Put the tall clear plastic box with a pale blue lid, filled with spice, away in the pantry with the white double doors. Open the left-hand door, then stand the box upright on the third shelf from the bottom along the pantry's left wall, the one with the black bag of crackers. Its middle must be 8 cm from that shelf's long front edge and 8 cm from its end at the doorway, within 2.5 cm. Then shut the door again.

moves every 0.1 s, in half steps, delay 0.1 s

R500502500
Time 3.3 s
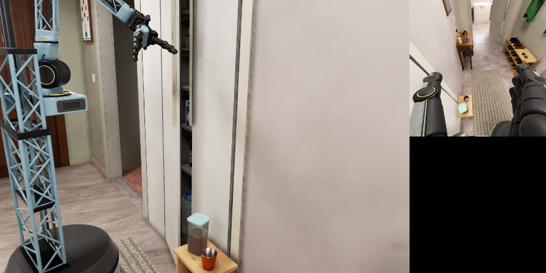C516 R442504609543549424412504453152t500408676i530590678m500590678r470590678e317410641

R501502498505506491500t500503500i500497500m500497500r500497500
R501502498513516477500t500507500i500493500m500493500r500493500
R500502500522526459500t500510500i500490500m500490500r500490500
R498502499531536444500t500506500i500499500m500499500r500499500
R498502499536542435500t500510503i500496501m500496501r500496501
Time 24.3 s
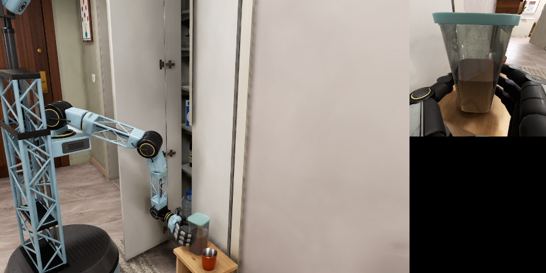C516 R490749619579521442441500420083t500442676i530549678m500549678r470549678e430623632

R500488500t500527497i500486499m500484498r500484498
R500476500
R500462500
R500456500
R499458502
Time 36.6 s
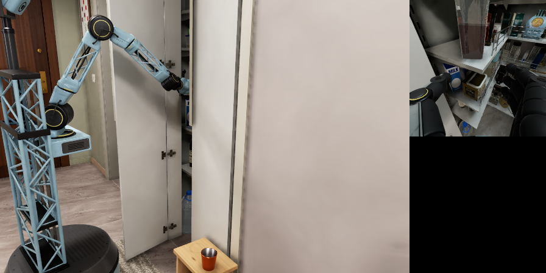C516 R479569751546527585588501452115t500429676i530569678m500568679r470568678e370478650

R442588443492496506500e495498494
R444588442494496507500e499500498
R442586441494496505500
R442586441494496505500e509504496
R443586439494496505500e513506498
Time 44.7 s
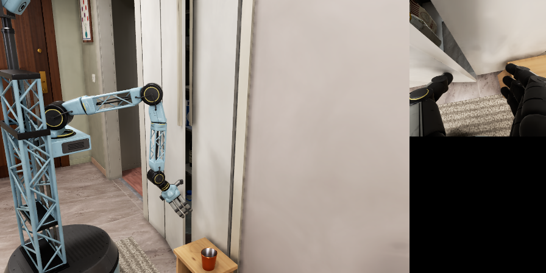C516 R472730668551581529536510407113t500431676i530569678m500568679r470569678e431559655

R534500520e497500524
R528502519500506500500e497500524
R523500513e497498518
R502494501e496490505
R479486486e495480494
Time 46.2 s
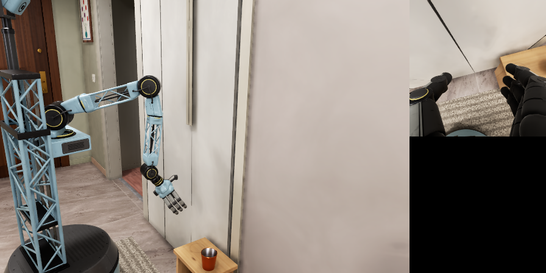C516 R462720659552581526532510406115t500430676i530569678m500568679r470569678e429550651

hold
hold
hold
hold
hold
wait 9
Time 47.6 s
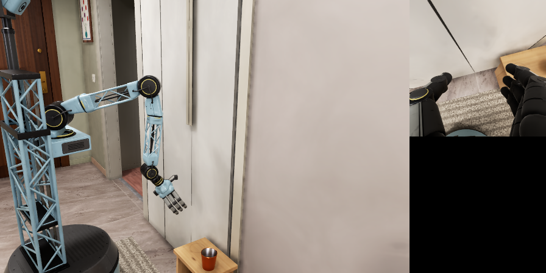C516 R462720660552581526532510406115t500430676i530569678m500568679r470569678e428550651

done
